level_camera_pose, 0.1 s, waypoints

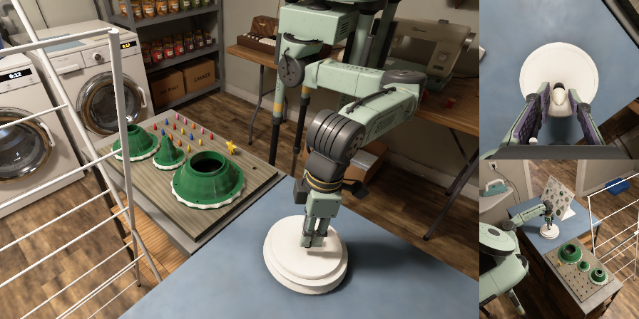R 152 499 369, 0 100 0, 2 0 100, 34. Base. Camera 591, 0 63 77, 100 -1 0
R538625342500600500502500600034 B500500500

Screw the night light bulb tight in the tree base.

R538625342500600500454500589034
